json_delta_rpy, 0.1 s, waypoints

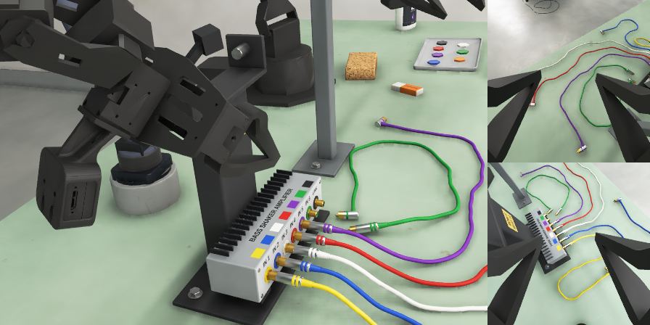R 276 -226 225, 32 63 -71, 85 -52 -7, 63. L 412 274 214, 56 -57 -61, -71 -70 1, 66. Camera 458 -606 428, -38 80 -46, 92 38 -10

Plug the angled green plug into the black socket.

{"right": {"position": {"x": 8.4, "y": 20.3, "z": -9.3}, "rotation": {"roll": -3.1, "pitch": -7.2, "yaw": 14.8}, "grip": 0.40}, "left": {"position": {"x": -0.1, "y": 0.1, "z": 0.0}}}
